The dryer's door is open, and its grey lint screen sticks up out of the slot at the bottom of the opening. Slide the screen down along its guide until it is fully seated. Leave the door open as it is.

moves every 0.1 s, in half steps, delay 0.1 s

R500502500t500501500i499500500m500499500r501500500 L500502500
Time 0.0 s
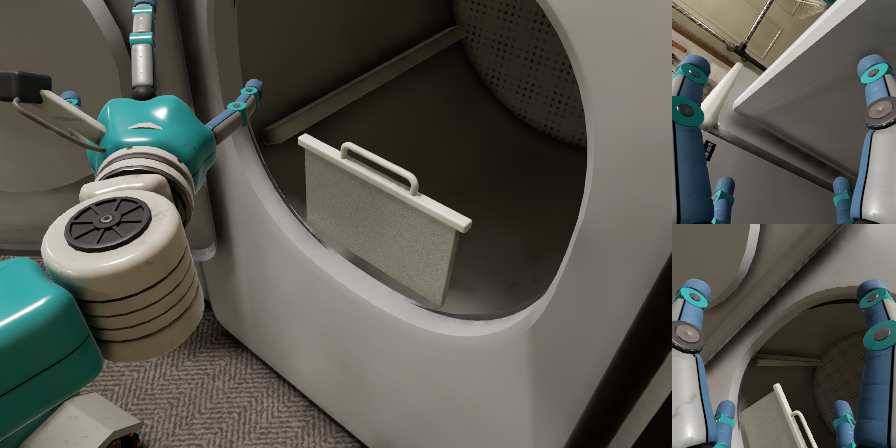C542 R465561354486507599599499514126t500427623i572500623m500572623r428500623e416553256 L377515437567507426426513434126t500573623i573500623m500427623r427500623e300561445

Rt500504501i495500501m500495501r505500501
Rt500521505i479500505m500479505r521500505
Rt500534506i479500505m500479505r521500505
Rt500535504i479500504m500479504r521500504
Rt500538496i479500501m500479501r521500501
Rt500538489i479500500m500479500r521500500
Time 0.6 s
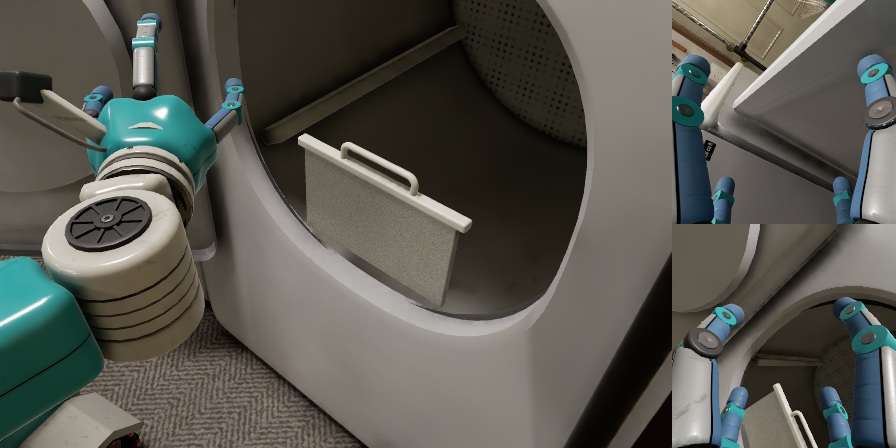C542 R465561354487507599599499514082t500457629i553500628m500553628r447500628e416553256 L377515437567507426426513434126t500573623i573500623m500427623r427500623e300561446

Rt500536482i479500498m500479498r521500498
Rt500532475i479500496m500479496r521500496
Rt500526474i480500495m500480495r520500495
Rt500520478i480500493m500480493r520500493
Rt500514484i481500492m500481492r519500492
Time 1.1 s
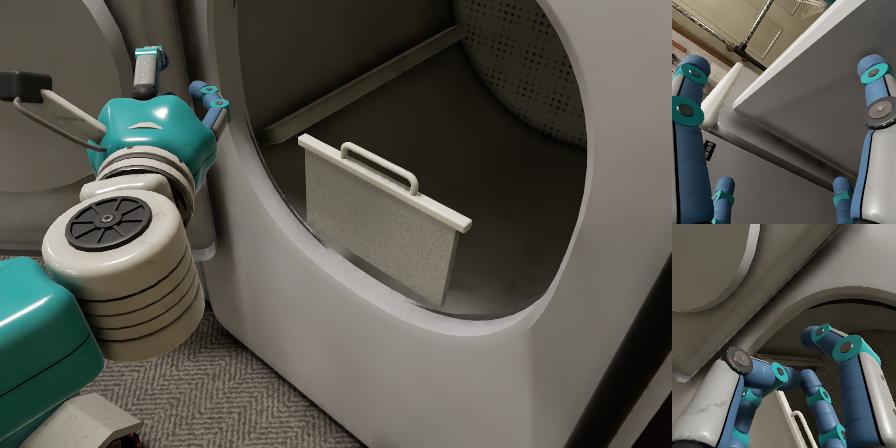C542 R465561354486507599599499514000t500510604i523500625m500523625r477500625e416553256 L377515437567507426426513434126t500573623i573500623m500427623r427500623e300561445

Rt500507489i482500491m500482491r518500491
Rt500503492i483500489m500483489r517500489
Rt500502494i484500488m500484489r516500488
Ri484500488m500484489r516500488
R498504498i485500487m500484488r515500487
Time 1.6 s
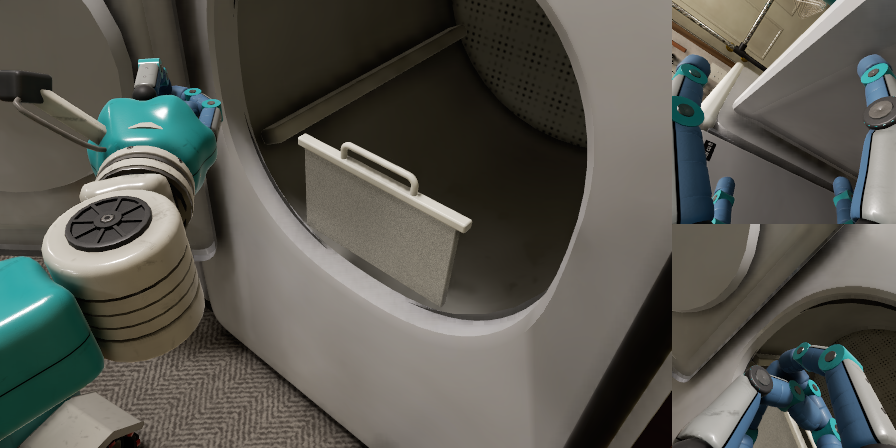C542 R465561354486507599599499514000t500522587i504500617m500508619r496500617e416553256 L377515437567507426426513434126t500573623i573500623m500427623r427500623e300561445

hold
hold
hold
Rm500484488
R500500500e483524521
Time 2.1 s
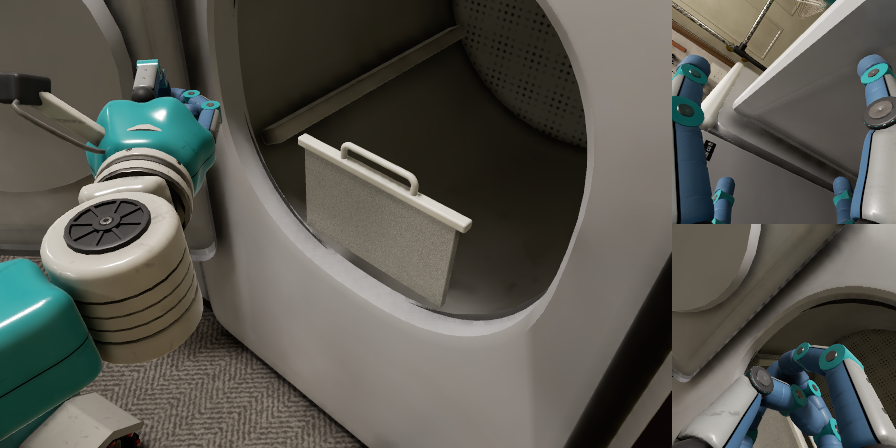C542 R465561354486507599599499514000t500523585i504500616m500508618r496500616e415553256 L377515437567507426426513434126t500573623i573500623m500427623r427500623e300561445

Re469546542
Re468552554
Re470548558
Re474546562
R500502500e480540559
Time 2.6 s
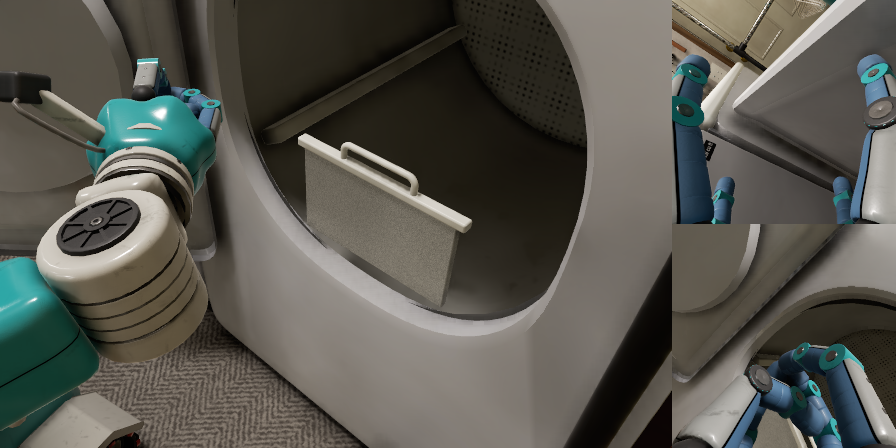C542 R465561354487507599599499514000t500523585i504500616m500508618r496500616e408564266 L377515437567507426426513434126t500573623i573500623m500427623r427500623e300561446

Re490522535
hold
hold
hold
R517508509492502497500
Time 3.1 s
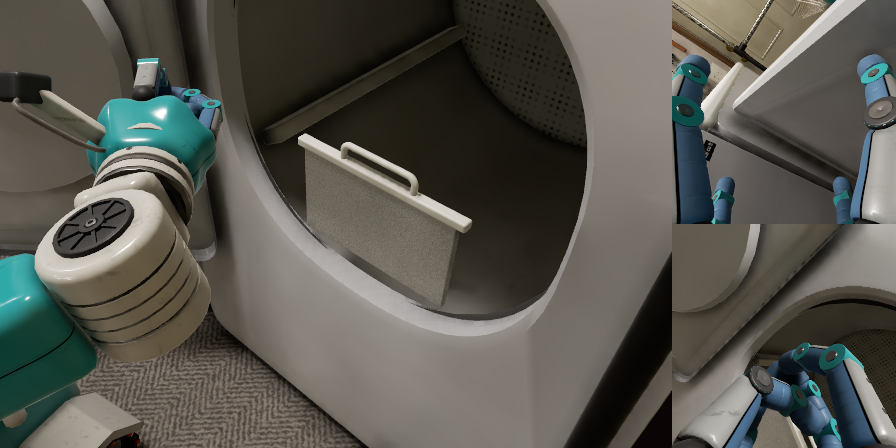C542 R465561354487507599599500513000t500523585i504500616m500508618r496500616e406569274 L377515437567507426426513434126t500573623i573500623m500427623r427500623e300561446

R535512518484506493500
R548516525475508490500
R550520529469510488500
R550520529465512486500
R548520529465512488500e564496502
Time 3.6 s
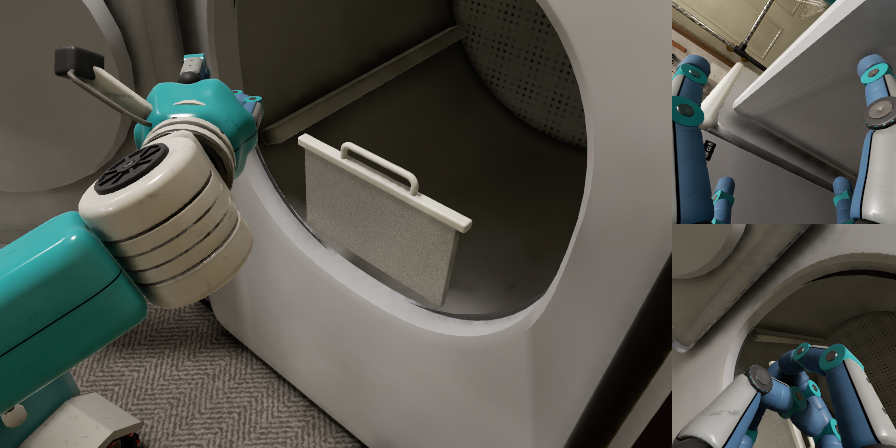C542 R474564359493525597599495509000t500523585i504500616m500508618r496500616e416569273 L377515437567507426426513434126t500573623i573500623m500427623r427500623e300561445

R548520527465512488500
R544520525467510488500
R542518525467510486500
R542520525465512486500
R544520525465512488500
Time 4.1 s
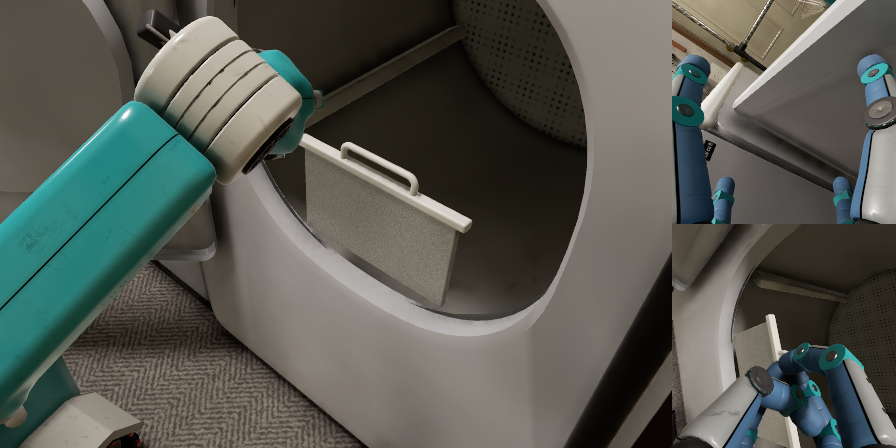C542 R487570366507554584599485502000t500523585i504500616m500508618r496500616e434567275 L377515437567507426426513434126t500573623i573500623m500427623r427500623e300561446

R544520525465512488500
R544522525467512486500
R544524525467510486500
R546526527465510488500
R548528529465512488500
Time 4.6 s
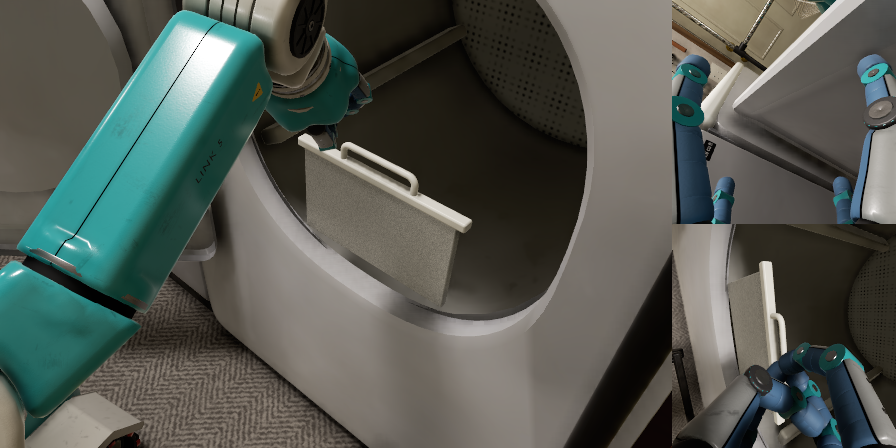C542 R500576373522576562596473498000t500523585i504500616m500508618r496500616e452565283 L377515437567507426426513434126t500573623i573500623m500427623r427500623e300561446

R548532529467512486500
R544536525469510488500
R533536520477508491500
R521532513486504495500
R508520503
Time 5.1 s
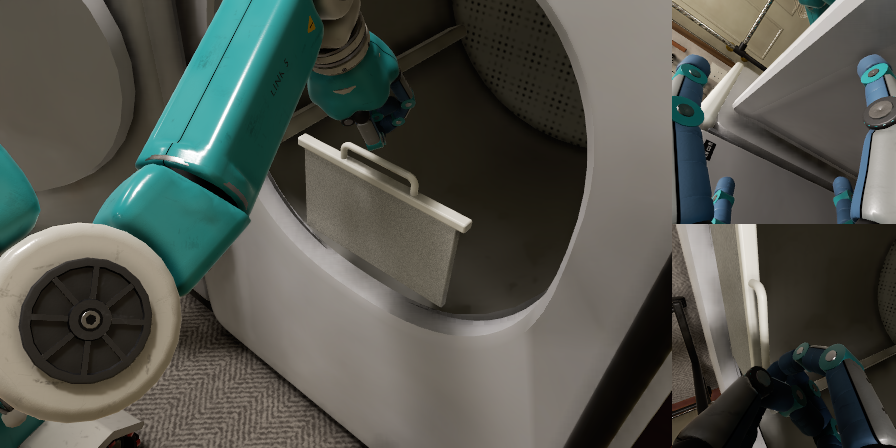C542 R512584379535587535593463498000t500523585i504500616m500508618r496500616e465562298 L377515437567507426426513434126t500573623i573500623m500427623r427500623e300561446

R500508500
hold
hold
R496514496
R494528494
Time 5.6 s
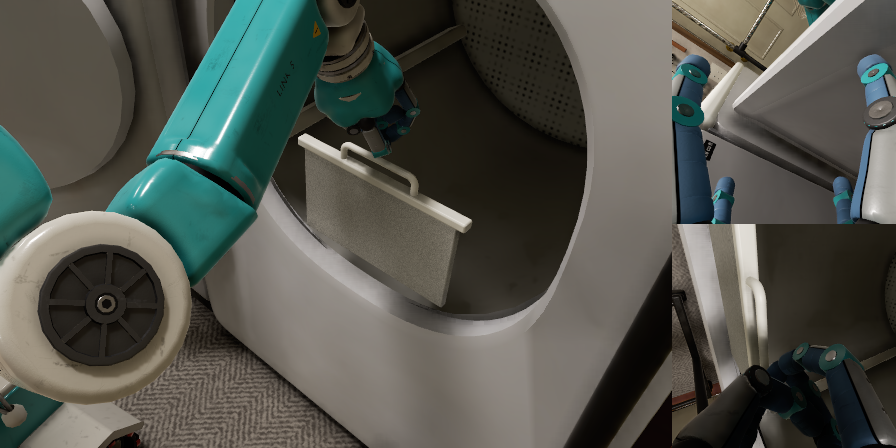C542 R513587380536587533593462498000t500523585i504500616m500508618r496500616e465562299 L377515437567507426426513434126t500573623i573500623m500427623r427500623e300561446

R496534494
R498538496498500502500
R500550498496500502500
R500570498494500504500i485500487r515500487
R500580498492502507500
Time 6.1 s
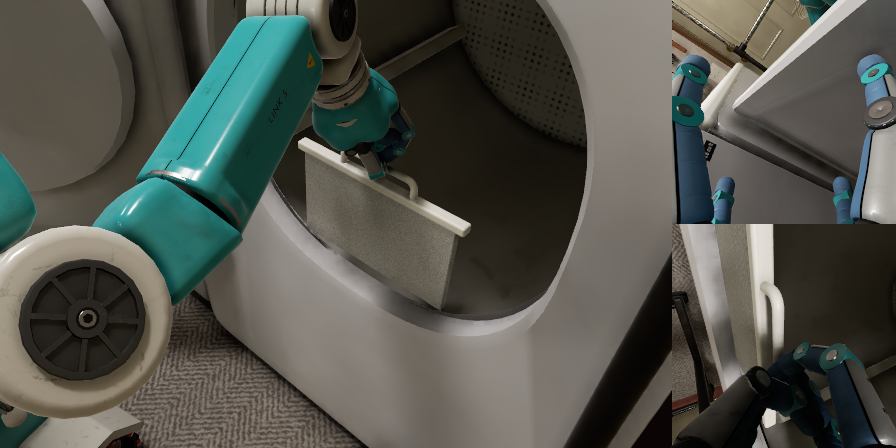C542 R512595379536588532593463499000t500523585i504500616m500508617r496500615e462564298 L377515437567507426426513434126t500573623i573500623m500427623r427500623e300561445

R500584498493502509500m500484488
R500586498493500509500
R500586498491500509500
R500584498490500507500m500485488
R498582498492500507500
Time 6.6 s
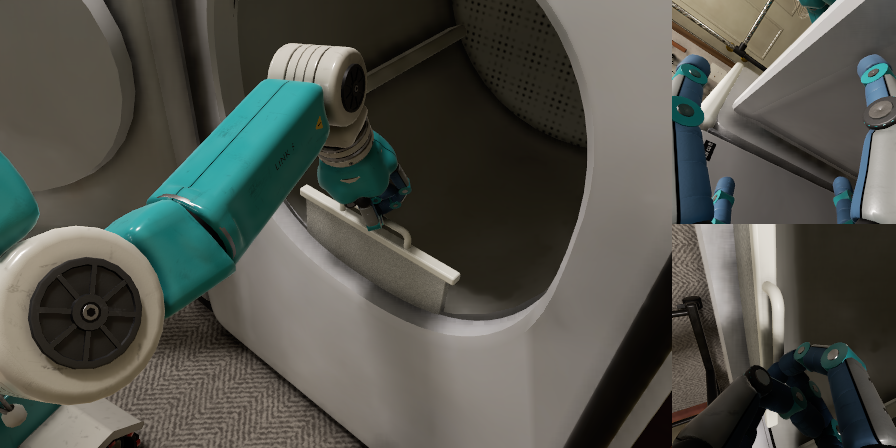C542 R513614379530592526595468500000t500523585i505500615m500508616r496500614e459567303 L377515437567507426426513434126t500573623i573500623m500427623r427500623e300561445

R498572498494500504500
R498560498496500504500i485500487m500485488r514500487
R498550496
R498542496498500502500
R498538496i486500487m500485488r514500487
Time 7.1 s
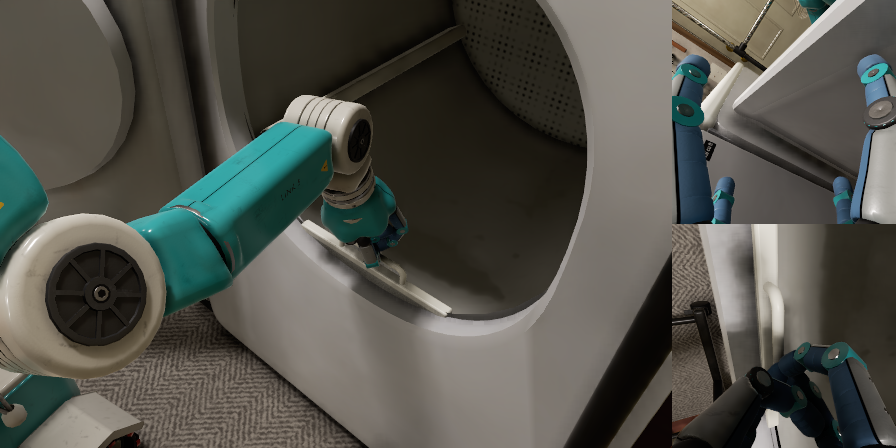C542 R513629379527593523596472502000t500523585i505500614m500508615r496500613e458569307 L377515437567507426426513434126t500573623i573500623m500427623r427500623e300561446

R498534496
Rm500485488r514500487
Ri486500487m500486488r514500487
R496530494 L502502500
Ri486500488m500486488r513500487
